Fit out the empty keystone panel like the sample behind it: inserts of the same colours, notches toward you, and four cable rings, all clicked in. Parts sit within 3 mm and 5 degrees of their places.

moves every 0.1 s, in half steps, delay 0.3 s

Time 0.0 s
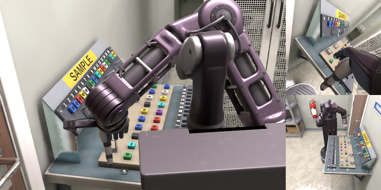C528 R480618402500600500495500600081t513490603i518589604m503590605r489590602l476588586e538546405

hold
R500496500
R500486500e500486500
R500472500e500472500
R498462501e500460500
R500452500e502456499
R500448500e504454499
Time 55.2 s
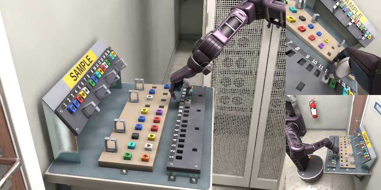C528 R529635494500600500402500519014t513520605i513557605m505537562r492533555l483533550e601568532

R447500430e429496450
R447500432
R454498442
R466500454
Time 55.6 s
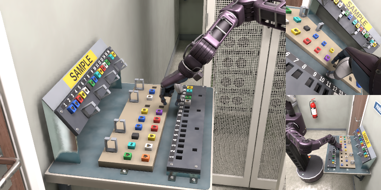C528 R520635483500600500402500520016t513520605i513559606m505537562r492533555l482533550e589567525

R478504467
R488506479
R495504489
hold
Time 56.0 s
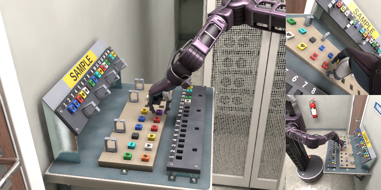C528 R511635471500600500402500519016t513520605i513559606m505537562r492533555l482533550e577567515

hold
hold
R500514500
R500526500
R501526498
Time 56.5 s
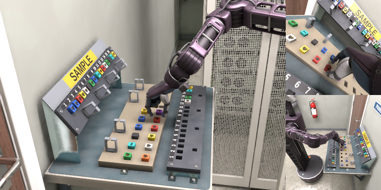C528 R509636470500600500402500519016t513520605i513559606m505537562r492533555l482533550e575568513

R501514498
R501506498
hold
hold
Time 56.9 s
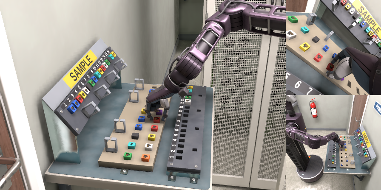C528 R509640470500600500402500520016t513520605i513559606m505537562r492533555l482533550e575571513

Rt500507500i500493500
hold
Ri500493499
Rt500504499i501494499
Rt500506498i501493498l500500499
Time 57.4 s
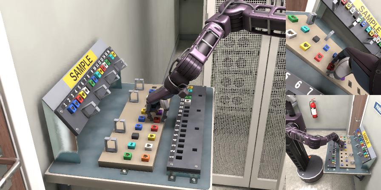C528 R509641470500600500402500519012t513522605i513557606m505537562r492533555l482533550e575572513

Rt501511497i502489497m501500497r500500498l500500498
R501496498
R501488498i501489497r500500497l501500498
R501478498m500500497l501500498e502478501
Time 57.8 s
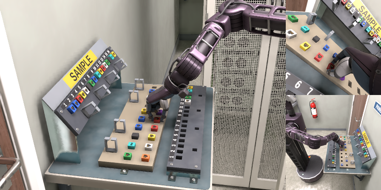C528 R509641470500600500402500519008t513525605i513554606m505537562r492533555l482533550e575571513

R501468498r500500498e502476501
R509460502m500500497r500500498l500500498e511472509
R519456509e520476519
R538464524m500500497r500500498l500500498e537476535
